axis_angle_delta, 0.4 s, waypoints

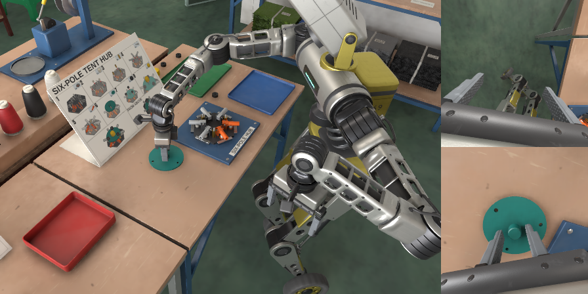R 546 -71 28, -1 0 -100, -18 -98 0, 40. L 271 377 240, 0 0 -100, 60 -80 0, 110. Base. Camera 558 859 997, -15 -68 -71, -98 18 4

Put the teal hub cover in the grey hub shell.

right position: 0.0 0.0 -0.7; rotation: -0.59 -0.71 -0.38 0.1; gripper: 0.0
left position: 0.0 0.0 0.0
base: 0.0 0.0 0.0
